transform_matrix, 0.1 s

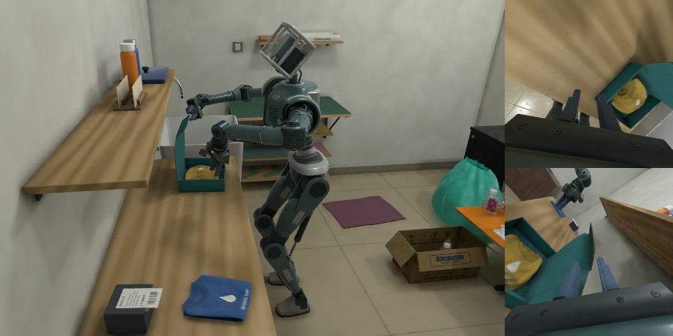R 514 -178 289, 25 96 -8, 31 -1 95, 31. L 417 281 183, 14 -28 -95, 43 -85 31, 31. Base. Camera 467 1747 866, -13 -90 -42, -99 14 0
right matrix: -0.918 0.307 0.252 0.514 0.264 -0.005 0.965 -0.178 0.297 0.952 -0.076 0.289; gripper: 0.031
left matrix: 0.890 0.435 0.140 0.417 0.457 -0.845 -0.278 0.281 -0.002 0.311 -0.950 0.183; gripper: 0.031
base: 0.000 0.000 0.000

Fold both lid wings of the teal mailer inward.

right matrix: -0.886 0.388 0.253 0.513 0.274 0.000 0.962 -0.187 0.374 0.922 -0.106 0.288
left matrix: 0.839 0.533 0.113 0.432 0.535 -0.766 -0.356 0.279 -0.103 0.359 -0.928 0.190
